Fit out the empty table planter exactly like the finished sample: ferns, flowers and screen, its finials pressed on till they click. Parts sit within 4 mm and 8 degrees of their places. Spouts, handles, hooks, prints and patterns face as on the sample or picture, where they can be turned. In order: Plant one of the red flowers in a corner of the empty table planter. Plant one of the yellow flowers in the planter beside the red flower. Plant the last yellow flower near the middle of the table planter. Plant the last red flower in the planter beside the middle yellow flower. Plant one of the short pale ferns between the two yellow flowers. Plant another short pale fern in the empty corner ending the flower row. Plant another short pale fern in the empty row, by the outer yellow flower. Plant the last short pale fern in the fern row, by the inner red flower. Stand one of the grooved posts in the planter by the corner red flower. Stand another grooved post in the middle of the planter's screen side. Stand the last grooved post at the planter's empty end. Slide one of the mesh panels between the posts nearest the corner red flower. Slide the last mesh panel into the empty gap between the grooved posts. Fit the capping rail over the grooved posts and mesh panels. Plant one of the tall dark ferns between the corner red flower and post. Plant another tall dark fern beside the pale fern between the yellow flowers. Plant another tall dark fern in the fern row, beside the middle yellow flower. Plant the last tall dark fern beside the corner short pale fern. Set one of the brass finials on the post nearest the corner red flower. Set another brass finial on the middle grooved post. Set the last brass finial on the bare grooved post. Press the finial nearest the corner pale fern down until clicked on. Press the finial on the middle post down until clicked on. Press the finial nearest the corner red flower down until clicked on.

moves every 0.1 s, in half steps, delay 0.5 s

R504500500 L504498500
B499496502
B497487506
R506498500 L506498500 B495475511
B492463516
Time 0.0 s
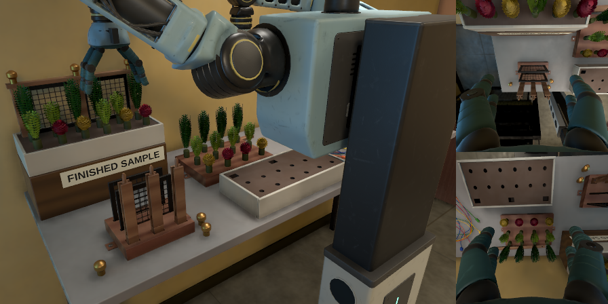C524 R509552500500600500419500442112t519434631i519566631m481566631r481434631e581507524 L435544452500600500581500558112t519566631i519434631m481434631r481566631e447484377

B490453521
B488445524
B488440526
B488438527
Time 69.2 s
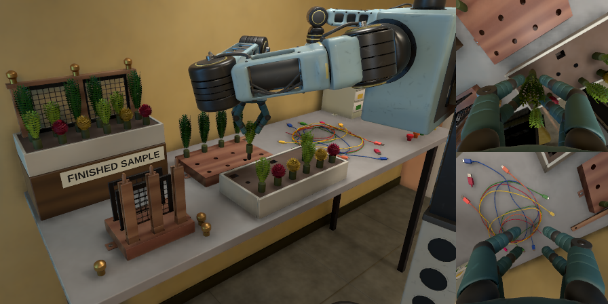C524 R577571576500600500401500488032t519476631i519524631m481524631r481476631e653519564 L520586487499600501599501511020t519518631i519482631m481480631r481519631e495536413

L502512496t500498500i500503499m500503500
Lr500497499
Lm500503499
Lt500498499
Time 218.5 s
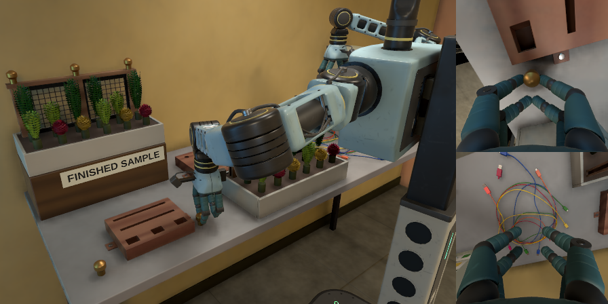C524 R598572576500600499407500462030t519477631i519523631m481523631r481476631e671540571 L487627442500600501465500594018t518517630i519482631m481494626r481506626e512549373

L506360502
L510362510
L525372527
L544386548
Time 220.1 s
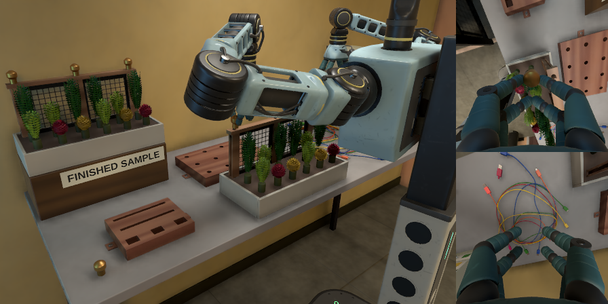C524 R598572576500600499407500462030t519477631i519523631m481523631r481476631e671540571 L514569473499600499464501593018t518517630i519482631m481495626r481506627e494529401

L578484586
L565498571
L546510548
L527520529
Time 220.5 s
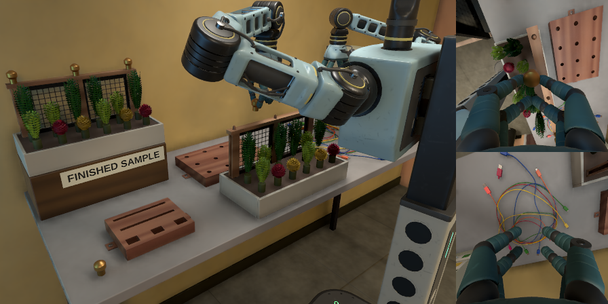C524 R598572576500600499407500462030t519477631i519523631m481523631r481476631e671540571 L528563490499600499463500593018t518517630i519482631m481495626r481506627e493518424

L515522513
L506518504
L502512500
hold
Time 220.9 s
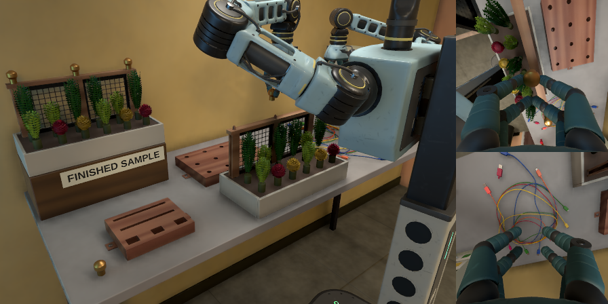C524 R599572577500600499407500462030t519477631i519523631m481523631r481476631e671540571 L539562503499600499463501593018t518517630i519482631m481495626r481506627e498513440

hold
hold
hold
hold
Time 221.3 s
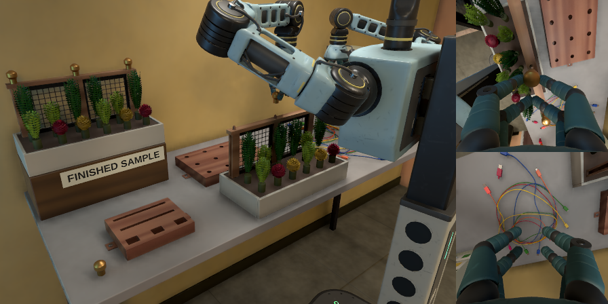C524 R599572577500600499407500462030t519477631i519523631m481523631r481476631e671540571 L541565505500600500463500593018t518517630i519482631m481495626r481506627e498514442

hold
L500498494
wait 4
L500514496t500486495i500524489
L502528496
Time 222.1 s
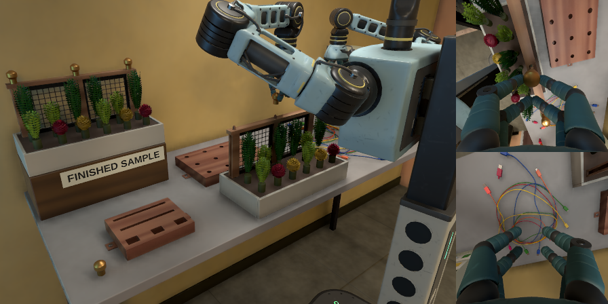C524 R599572577500600499407500462030t519477631i519523631m481523631r481476631e671540571 L541565505500600500463500593018t518517630i519482631m481495626r481506627e498514442

L502538496
L502540496
L500536498
L500530496
L500524496
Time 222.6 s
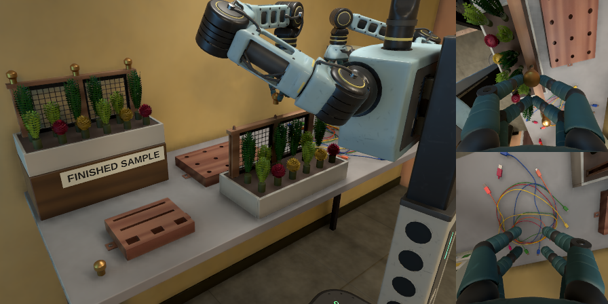C524 R599572577500600499407500462030t519477631i519523631m481523631r481476631e671540571 L541566505500600500463500593018t518517631i519482631m481495626r481506627e497515442

L502520496
L500514498
hold
hold
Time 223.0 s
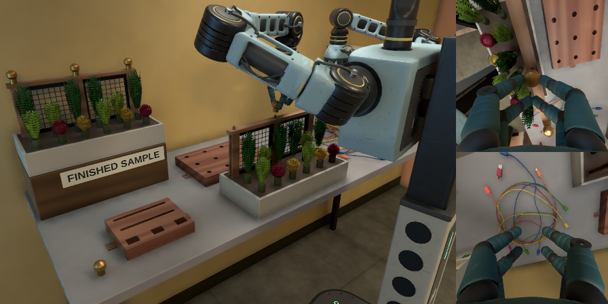C524 R599572577500600499407500462030t519477631i519523631m481523631r481476631e671540571 L541573505500600500463500593018t518517631i519482631m481495626r481506627e496517443

hold
Lt500489496i500519492m500507496r500493496
Lt500496499i500507498m500502499r500497499
Lt500501500i500499500m500499500r500501500
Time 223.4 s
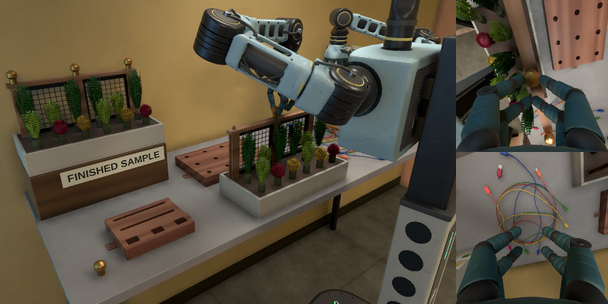C524 R599572577500600499407500462030t519477631i519523631m481523631r481476631e671540571 L541576505500600500463500593018t518517631i519482631m481495626r481506627e496518443

Lt500503500i500497500m500497500r500503500
Lt500505500i500495500m500495500r500505500
Lt500509500i500491500m500486503r500513503
Li500494500m500485504r500514503
Lt500504500m500487503r500513503
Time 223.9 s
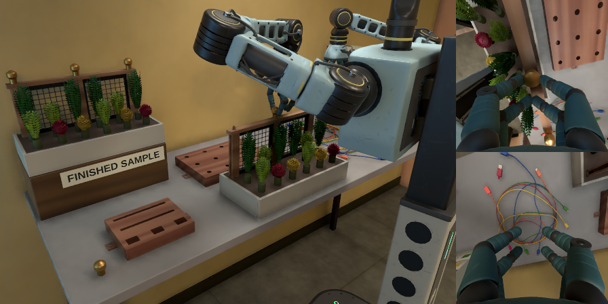C524 R599572577500600499407500462030t519477631i519523631m481523631r481476631e671540571 L541576505500600500463500593020t518518631i519481631m481494627r481507627e496518443

Lm500491502r500509502
Lt500499500
L500494496
L500478496i500501500
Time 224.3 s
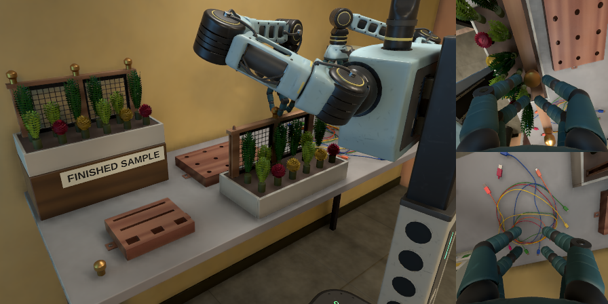C524 R599572577500600499407500462030t519477631i519523631m481523631r481476631e671540571 L541576505500600500463500593035t518526631i519474631m481483629r481517629e496518443

L500456494r500501500
L491438486500498500500m500499500
L477430473
L452446448500496500500e489494428
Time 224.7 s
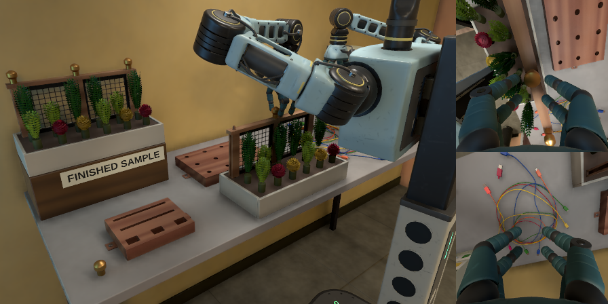C524 R599572577500600499407500462030t519477631i519523631m481523631r481476631e671540571 L541576505500600500463500593037t518526631i519473631m481475631r481525631e496518443

L428472423500496500500e481512399
L412500406500494500500e478532379
L405520398498494500500e480550371
L403532396498494500500e490560368
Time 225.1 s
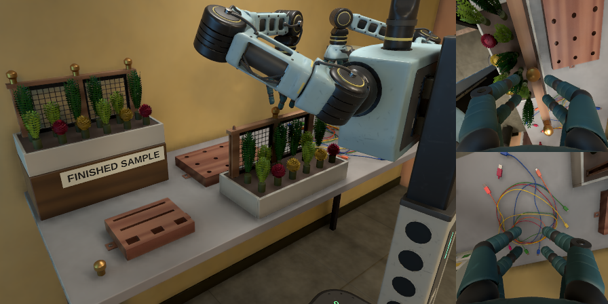C524 R599572577500600499407500462030t519477631i519523631m481523631r481476631e671540571 L539568503500600500462500593036t518526631i519474631m481474631r481526631e496515440

L403536396498494500500e502564370
L405538396498494500500
L405538396498492502500
L405538394
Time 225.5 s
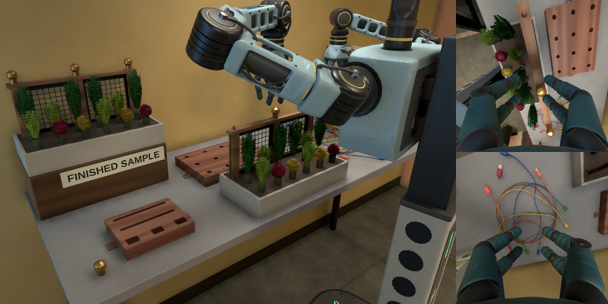C524 R599572576500600499407500462030t519477631i519523631m481523631r481476631e671540571 L526565490500600501460499591036t518526631i519474631m481474631r481526631e493519422

L403538396498494502500
L403538396498494502500
L403538396498492502500
L405536396
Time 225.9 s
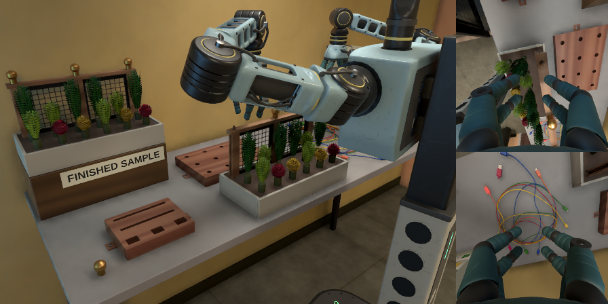C524 R599572576500600499407500462030t519477631i519523631m481523631r481476631e672539571 L510571474501600501456500590036t518526631i519474631m481474631r481526631e494530400

L405536394498494502500
L403536396498494502500
L403538396498492502500e544532462
L403538396e535526470
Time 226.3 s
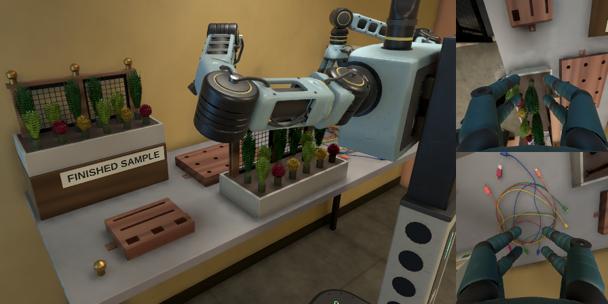C524 R598572576500600499407500462030t519477631i519523631m481523631r481476631e671539571 L494577458501600501453499588036t518526631i519474631m481474631r481526631e502541383

L403538396498494502500e527520479
L403538396498494502500e519512485
L403538396498492502500e510508494
L403536396e504504498
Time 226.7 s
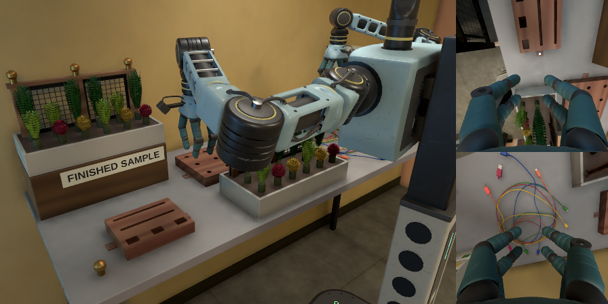C524 R598572576500600499407500462030t519477631i519523631m481523631r481476631e671539571 L478583441501600501450499587036t518526631i519474631m481474631r481526631e511547374

L403538396498494502500e494500504
L405540396498494504500
L409550400496494504500
L418566410496494504500
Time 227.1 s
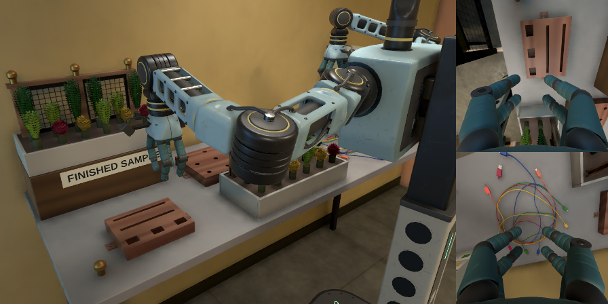C524 R598572576500600499407500462030t519477631i519523631m481523631r481476631e671540571 L462589425501600501447500585036t518526631i519474631m481474631r481526631e514549371

L428582423
L449588444498496502500
L470584465
L487570483
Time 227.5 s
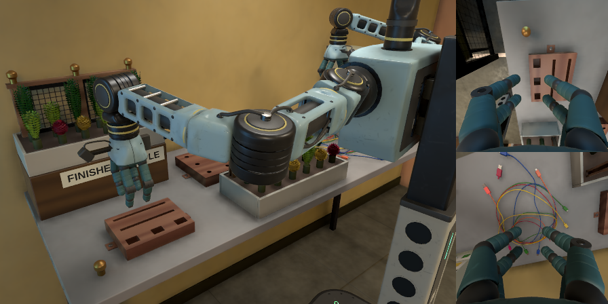C524 R598572576500600499407500462030t519477631i519523631m481523631r481476631e671540571 L446596408501600501444500583036t518526631i519474631m481474631r481526631e513549372

L498552492
L502536498
L502524500
hold
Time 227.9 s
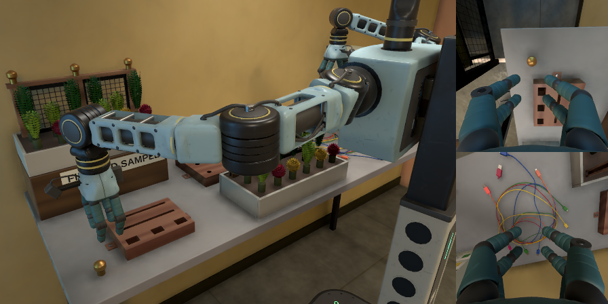C524 R598572576500600499407500462030t519477631i519523631m481523631r481476631e671540571 L436609398502600501442500581036t518526631i519474631m481474631r481526631e509548376

hold
hold
hold
hold
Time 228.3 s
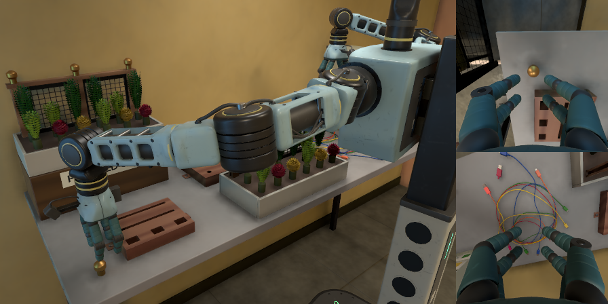C524 R598572576500600499407500462030t519477631i519523631m481523631r481476631e671540571 L436617398501600500442500581036t518526631i519474631m481474631r481526631e508548377

hold
L504498500
L504498502
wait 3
L504514504
L506528506
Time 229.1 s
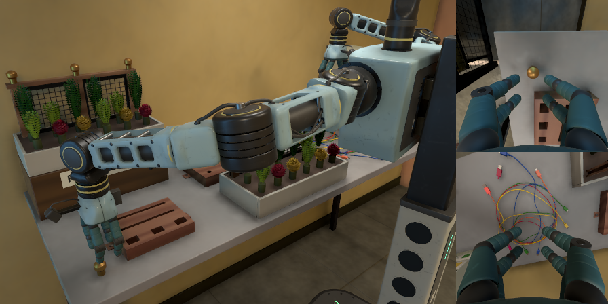C524 R598572576500600499407500462030t519477631i519523631m481523631r481476631e671540571 L436618398500600500442500581036t518526631i519474631m481474631r481526631e508548377

L506542506
L504546504500500502500
L502540502
L502528500
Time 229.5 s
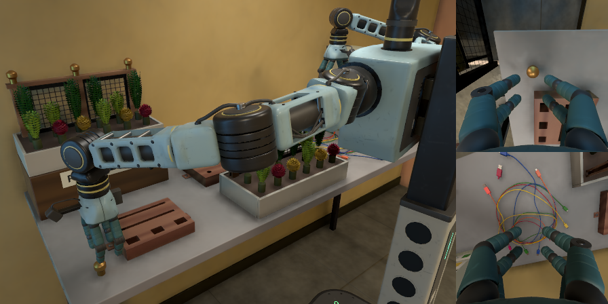C524 R598572576500600499407500462030t519477631i519523631m481523631r481476631e671540571 L436618398500600500442500581036t518526631i519474631m481474631r481526631e508548377

L502516500
hold
hold
hold
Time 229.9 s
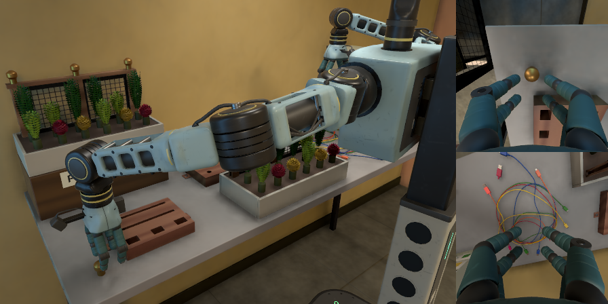C524 R598572576500600499407500462030t519477631i519523631m481523631r481476631e671540571 L436625399500600500442500581036t518526631i519474631m481474631r481526631e507548378

hold
L502498498t500488500i500512500m500511500r500488500
L500498496
Lt500489500m500511500
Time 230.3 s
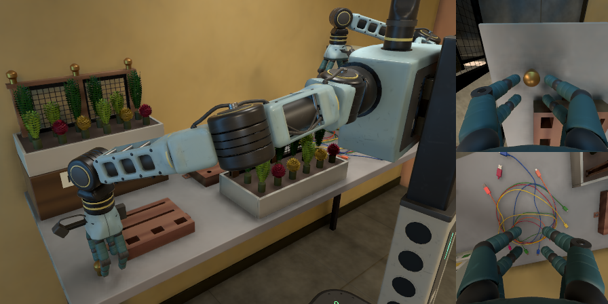C524 R598572576500600499407500462030t519477631i519523631m481523631r481476631e671540571 L436628399500600500442500581036t518526631i519474631m481474631r481526631e506548379

Lt500497498i500507497m500506498r500494498
L502498500t500492496i500516493m500511495r500489495
L502494500t500487494i500524489m500518491r500482491
L504476502t500486494i500522490
L508454508t500484494i500523490r500488495
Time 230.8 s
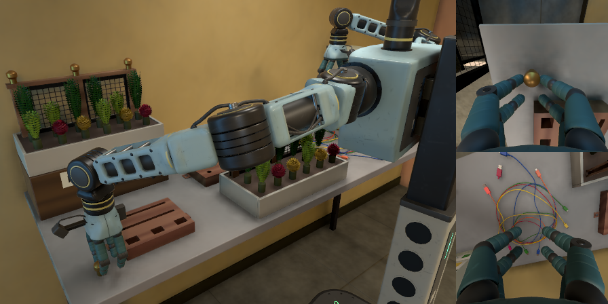C524 R598572576500600499407500462030t519477631i519523631m481523631r481476631e671540571 L436628398500600500442500581021t518518632i519481632m481483631r481516631e506548379

L525432527r500490495
L544418550
L563414571e533510472
L574416585e527514479
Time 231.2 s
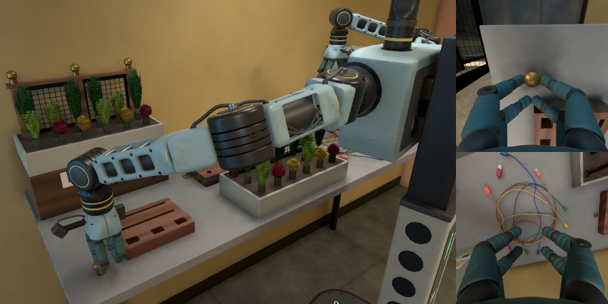C524 R598572576500600499407500462030t519477631i519523631m481523631r481476631e671540571 L436627398500600500442500581019t518517630i519483631m481494626r481506627e507548378

L580422590500498498500
L584426594
L587430596
L587430596
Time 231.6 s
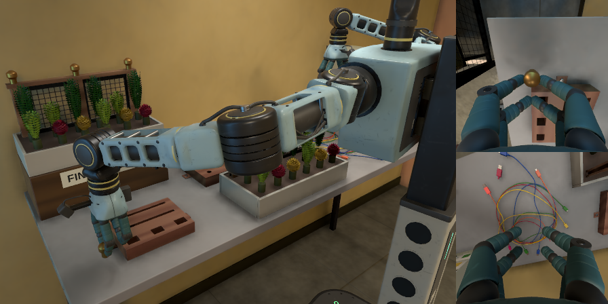C524 R598572576500600499407500462030t519477631i519523631m481523631r481476631e671540571 L442615405499600500442499581018t518517630i519483631m481494626r481505627e511548374

L587430596500500498500
L587430596
L587430596
L587430596
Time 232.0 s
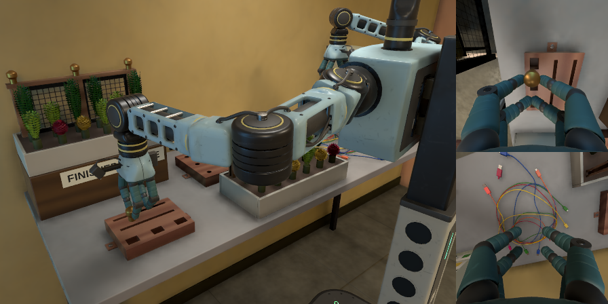C524 R598572576500600499407500462030t519477631i519523631m481523631r481476631e671540571 L455603420499600500441500581018t518517630i519483631m481494626r481505627e514550371

L587432596
L587432596
L587432596500498498500
L587430596
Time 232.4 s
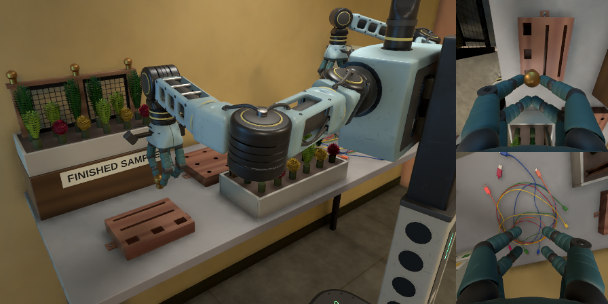C524 R598572576500600499407500462030t519477631i519523631m481523631r481476631e671540571 L468591436499600499441500581018t518517630i519483631m481494626r481505627e511548374

L589430596e452444576
L589430596e456436584
L587432596e462430590
L584438592
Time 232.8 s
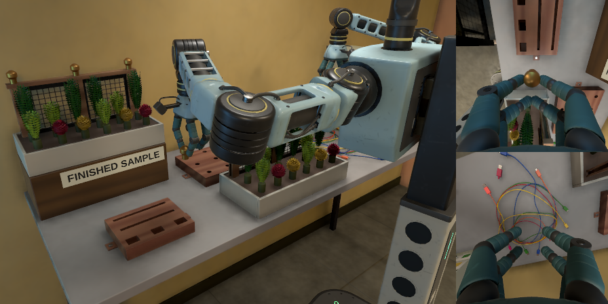C524 R598572576500600499407500462030t519477631i519523631m481523631r481476631e671540571 L482580452499600499441500581018t518517630i519483631m481494626r481505627e504543381

L578452584
L567468573
L548490552
L532508533
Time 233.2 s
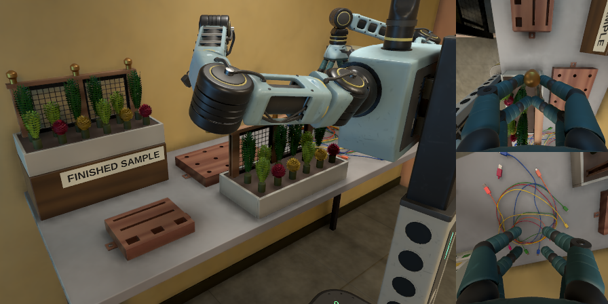C524 R598572576500600499407500462030t519477631i519523631m481523631r481476631e671540571 L496569468499600499440500580018t518517630i519483631m481494626r481505627e497533394

L517516515
L508516506
L504510500
L502506500
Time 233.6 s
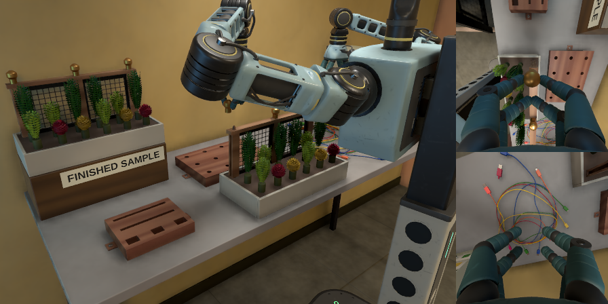C524 R599572577500600499407500462030t519477631i519523631m481523631r481476631e671540571 L507562480499600499440500580018t518517630i519483631m481494626r481505627e493525408

hold
hold
hold
hold
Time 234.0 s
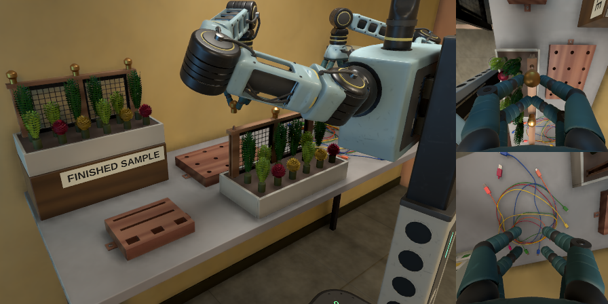C524 R598572576500600499407500462030t519477631i519523631m481523631r481476631e671540571 L509565482500600499440500580018t518517630i519483631m481494626r481505627e493525410

hold
L500500496t500486495i500524489
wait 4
L502512496
L502526496502498500500
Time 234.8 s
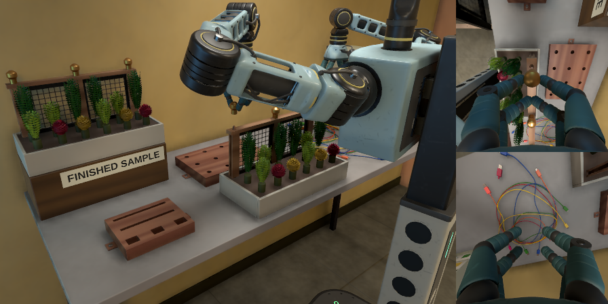C524 R599572576500600499407500462030t519477631i519523631m481523631r481476631e671540571 L509565483500600499440500580018t518517630i519483631m481494626r481505627e493525410

L502536496
L502540496
L502536498
L502530498
L502524498
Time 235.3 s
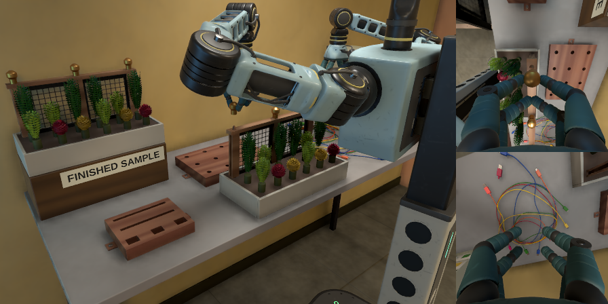C524 R599572576500600499407500462030t519477631i519523631m481523631r481476631e671540571 L509566482500600499440500580018t518517630i519483631m481494626r481505627e493526409

L502520498
L502514498
hold
hold
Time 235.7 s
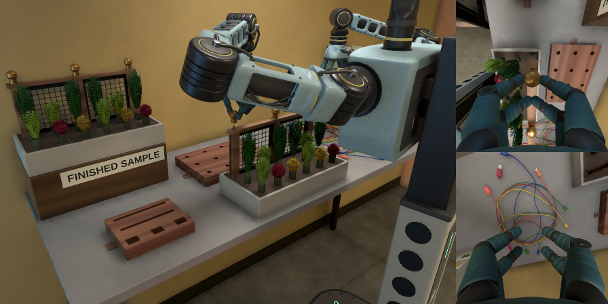C524 R598572576500600499407500462030t519477631i519523631m481523631r481476631e671540571 L509573482500600500440500580018t518517630i519483631m481494626r481505627e492529408

hold
hold
Lt500493498i500513496m500505498r500495498
Lt500501500i500500499m500501500r500501500
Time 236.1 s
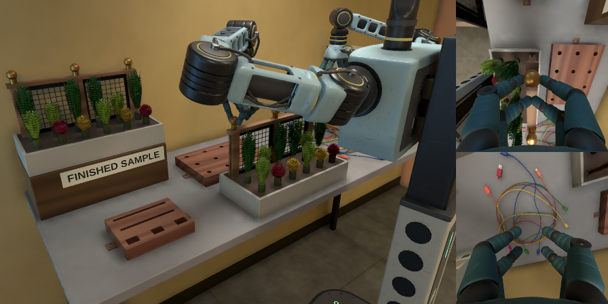C524 R599572576500600499407500462030t519477631i519523631m481523631r481476631e671540571 L509576482500600500440500580018t518517630i519483631m481494626r481505627e492530408

Lt500502500i500498500m500498500r500502500
Lt500504500i500496500m500496500r500504500
Lt500504500i500496500m500495500r500504500
hold
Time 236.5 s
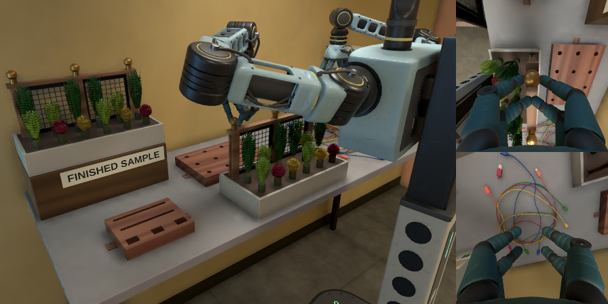C524 R599572576500600499407500462030t519477631i519523631m481523631r481476631e671540571 L509576482500600500440500580019t518517630i519483631m481494626r481505627e492530408

Lt500501500m500493502r500508502
Lm500492503r500510503
L500490498m500491503r500510503
L500476498m500493502r500508502
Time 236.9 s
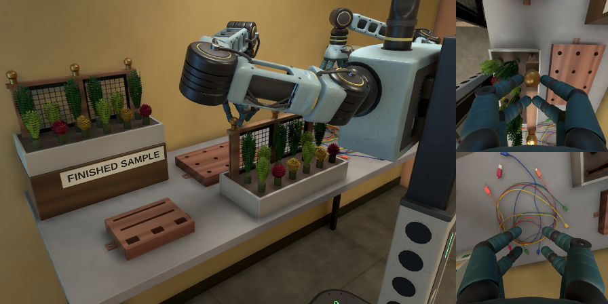C524 R599572576500600499407500462030t519477631i519523631m481523631r481476631e671540571 L509576482500600500440500580026t518521631i519479631m481490627r481509627e492530408

L502464498m500495501e504482502
L502462498m500496501r500503501
L502470498t500501500
L500482498
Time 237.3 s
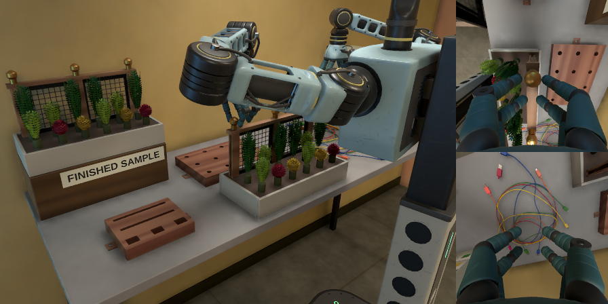C524 R599572576500600499407500462030t519477631i519523631m481523631r481476631e671540571 L509576482500600500440500580029t518523631i519477631m481483629r481518630e492530408

hold
hold
hold
L492500490t500496500i500505500m500504500r500495500
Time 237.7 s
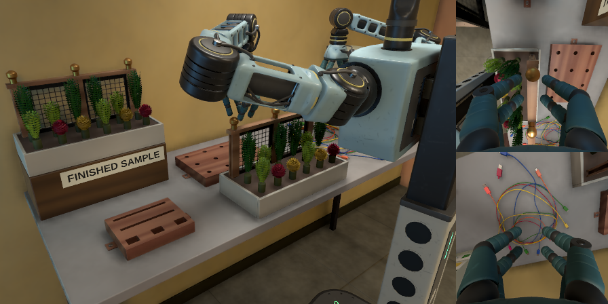C524 R599572576500600499407500462030t519477631i519523631m481523631r481476631e671540571 L509570482500600500440500580029t518523631i519477631m481478630r481522631e493527408

L481500483
L473502475t500496500i500505500r500495500
L471502471t500496500i500505500m500504500r500495500
L471502473t500496500i500505500m500504500r500495500
L473502475t500496500i500505500m500504500r500495500
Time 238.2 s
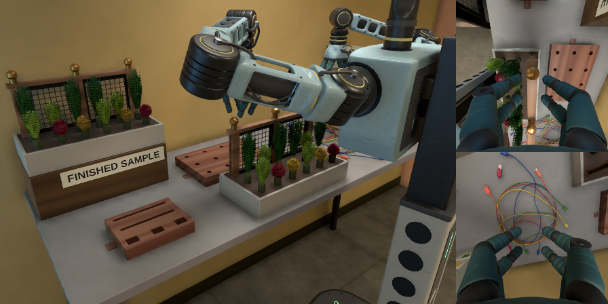C524 R598572576500600499407500462030t519477631i519523631m481523631r481476631e671540571 L509569482500600500440500580030t518523631i519477631m481477631r481523631e493527408

Lt500496500i500505500m500504500r500495500
L492500490t500496500i500505500m500504500r500495500
Lt500496500i500505500m500504500r500495500
Lt500496500i500505500m500504500r500495500
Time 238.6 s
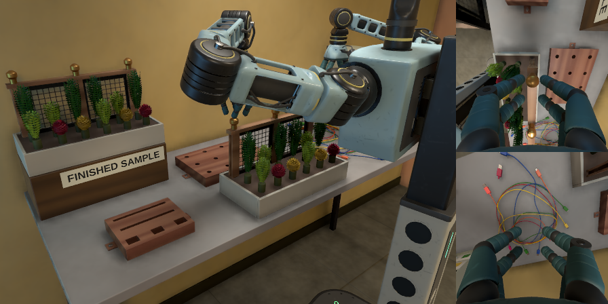C524 R598572576500600499407500462030t519477631i519523631m481523631r481476631e671540571 L504570479500600500440500580019t518518631i519483631m481482631r481517631e493529403

L502506498t500496500i500505500m500504500r500495500
L502514498t500496500i500505500m500504500r500495500
L502522498t500496500m500501500
L500524498t500496500m500498500r500499500
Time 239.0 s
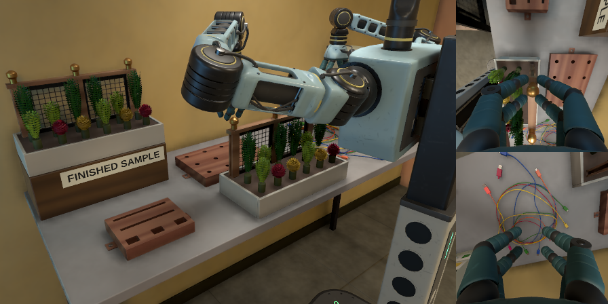C524 R598572576500600499407500462030t519477631i519523631m481523631r481476631e671540571 L501570476500600500440500580009t518513631i519489631m481486631r481511631e494530401

L500528498t500499500m500501500
L500532496t500496498i500509496m500510497r500491496
L500532496t500498498i500506497m500507498r500493497
Lr500493498
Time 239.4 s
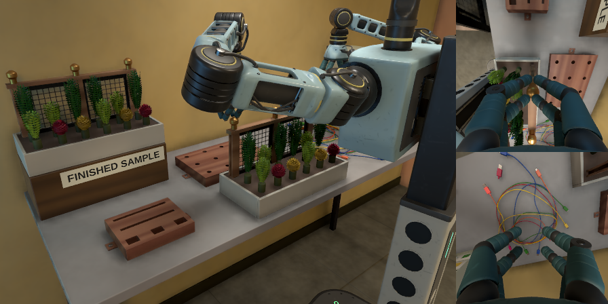C524 R599572576500600499407500462030t519477631i519523631m481523631r481476631e671540571 L501571476500600500440500580000t518509631i519494631m481490631r481505631e494531401

hold
hold
hold
L496508498
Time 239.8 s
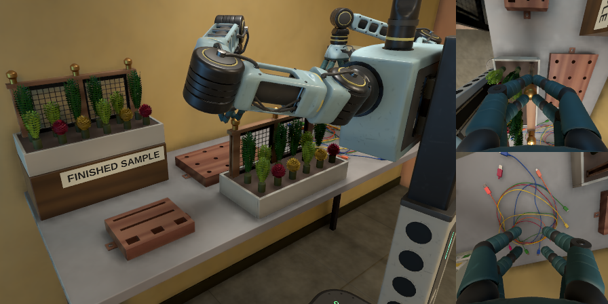C524 R599572576500600499407499462030t519477631i519523631m481523631r481476631e671540571 L502572476500600501439499580000t518507631i519495631m481488631r481508631e494532401

L498490498
L504468504t500498499i500504498m500506500
L519448513
L552444534e496452548
